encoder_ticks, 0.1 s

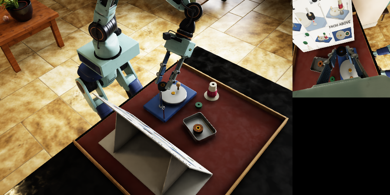R joints -19 20 -8 96 -39 75 -67, 512 -73 1105, 4 -65 -76, -100 -5 -1, 38. Torso joints 341. Base. Camera 1051 -626 1853, -52 44 -73, 70 71 -8
1830,2276,1960,3145,1605,2897,1288,38,341,0,0,2048

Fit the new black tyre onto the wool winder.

1828,2272,1957,3167,1610,2900,1312,1,341,0,0,2048
